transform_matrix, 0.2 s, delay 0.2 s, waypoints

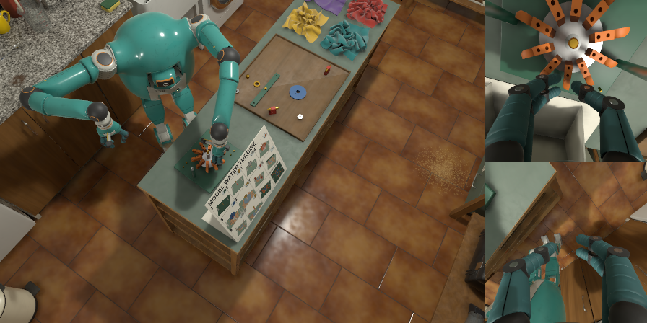R 387 -312 175, 1 0 -100, -18 -98 -1, 30, tips 0 -24 146, 12 23 147, -12 23 147. L 605 71 85, 0 -2 -100, -71 71 -1, 15, tips 0 16 145, 12 -16 147, -12 -16 147. Base. Camera 1248 -170 1520, -37 20 -91, 44 90 2
right matrix: 0.983 -0.184 0.010 0.387 -0.185 -0.983 0.003 -0.312 0.009 -0.005 -1.000 0.175; gripper: 0.030; thumb: 0.000 -0.024 0.146; index: 0.012 0.023 0.147; middle: -0.012 0.023 0.147
left matrix: -0.708 -0.706 0.000 0.605 -0.706 0.708 -0.019 0.071 0.013 -0.014 -1.000 0.085; gripper: 0.015; thumb: 0.000 0.016 0.145; index: 0.012 -0.016 0.147; middle: -0.012 -0.016 0.147
base: 0.000 0.000 0.000

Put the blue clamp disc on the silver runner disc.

right matrix: 0.983 -0.185 0.011 0.387 -0.185 -0.983 -0.004 -0.313 0.012 0.002 -1.000 0.175; gripper: 0.029
left matrix: -0.709 -0.706 0.005 0.605 -0.706 0.708 -0.018 0.071 0.009 -0.016 -1.000 0.089; index: 0.012 -0.016 0.146; middle: -0.012 -0.015 0.147
base: 0.000 0.001 0.000
